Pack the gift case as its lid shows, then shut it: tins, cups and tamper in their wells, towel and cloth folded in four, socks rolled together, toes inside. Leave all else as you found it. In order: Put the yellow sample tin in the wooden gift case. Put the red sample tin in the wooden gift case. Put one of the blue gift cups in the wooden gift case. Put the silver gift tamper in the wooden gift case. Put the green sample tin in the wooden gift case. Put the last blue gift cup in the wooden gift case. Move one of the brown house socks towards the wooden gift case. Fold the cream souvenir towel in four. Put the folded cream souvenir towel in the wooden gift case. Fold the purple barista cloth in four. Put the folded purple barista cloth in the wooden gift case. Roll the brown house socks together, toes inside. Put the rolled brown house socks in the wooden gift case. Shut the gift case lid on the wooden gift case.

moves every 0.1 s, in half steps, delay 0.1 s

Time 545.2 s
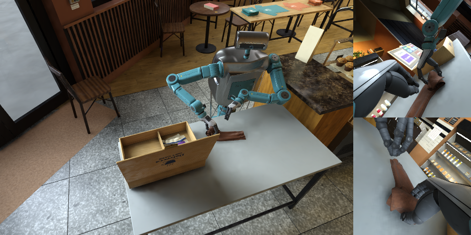C544 R561786502515598486572479434044t515517624i521576625m504576626e492731579 L587769520463579451548562562000t514460624i522451625m504450625e691748551

R499500498496500495500i500501500m500501500
hold
R502500499498500496500
R502500499497500497500
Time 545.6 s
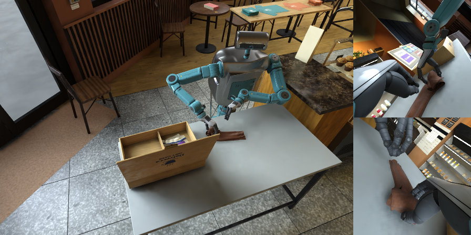C544 R561785502518597484572476434043t515518624i521576625m504577625e492732581 L587769520463579451548562562000t514460624i522451625m504450625e691748551

hold
hold
hold
hold
hold
hold
hold
hold
Rt499499500
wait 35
R500502500498500494500t500503500i500497500m500497500
R498500501494500492500t500508500i500492500m500491500
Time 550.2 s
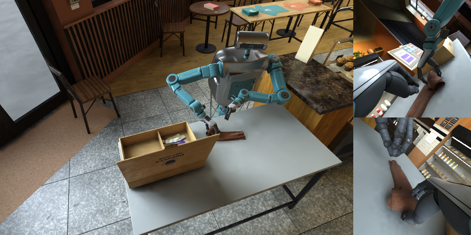C544 R561785502518597482571474435044t515517624i521576625m504577625e492732581 L587769520463579451548562562000t514460624i522451625m504450625e691748551

R499502503492500492500t500512500i500488500m500488500
R500502500492500490500t500512500i500488500m500488500
R500500500492500490500t500502500i500498500m500499500
R500500500492500492500t501506499i500496499m500497499
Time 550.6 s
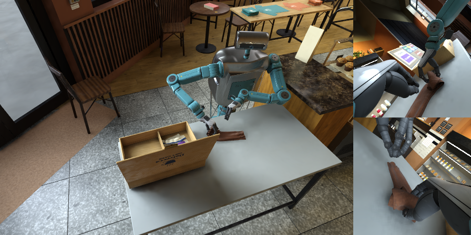C544 R561785502525594478569467436023t515527625i521565626m504565626e492735585 L587769520463579451548562562000t514460624i522451625m504450625e691748551

R500502500492500492500t500504500i500497500m500497500
R500502500492500490500t500502499i500497499m500498499
R498502501492500490500t500505498i500495499m500497499
R500500500492500492500t500501500i500499500m500499500 Li501498500
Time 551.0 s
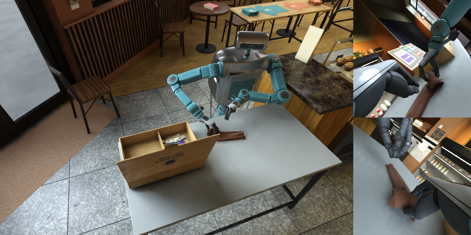C544 R561785502530592473567460438016t515531624i521562625m504563625e494738589 L587769520463579451548562562000t514460624i522451625m504450625e691748551

R500502500492500492500t500505500i500498500m500498500
R500502500492500492500t501508499i499496499m500497500e512526519
Rt500500501i500501500m500499500
R500502500497500499500t500498500
